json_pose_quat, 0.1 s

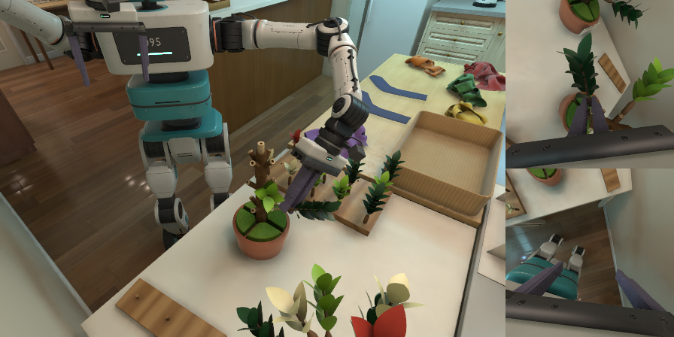R 285 -75 428, -9 -17 -98, 36 -92 12, 128. L 569 324 197, 27 -53 -80, 22 -78 59, 11. Base. Camera 999 203 694, -76 7 -65, 11 99 -2
{"right": {"position": [0.285, -0.075, 0.428], "rotation": [0.074, 0.979, 0.180, -0.060], "gripper": 0.128}, "left": {"position": [0.569, 0.324, 0.197], "rotation": [0.300, 0.937, 0.150, 0.097], "gripper": 0.011}, "base": [0.000, 0.000, 0.000]}

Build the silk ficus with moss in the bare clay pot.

{"left": {"position": [0.568, 0.324, 0.197], "rotation": [0.302, 0.937, 0.151, 0.093], "gripper": 0.000}}
